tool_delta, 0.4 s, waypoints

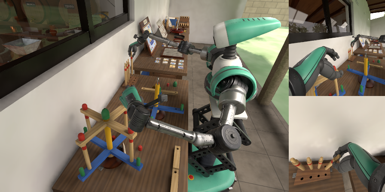R -97 534 1427, -15 97 -20, -75 2 66, 11, tips 15 34 123, 24 61 125, 6 58 124, -10 42 56, -22 41 51. L -20 419 612, 17 65 74, 56 56 -62, 46, tips 15 -17 124, 24 -77 126, 6 -78 125, -10 -40 66, -22 -39 59. Base. Camera 774, 1 56 83, 100 -2 0

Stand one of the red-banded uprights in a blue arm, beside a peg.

R495438425508501486489t501510498i499493498m500497499r499501499l500500500 L501500500500500500499r500500500l500500500 B500500500
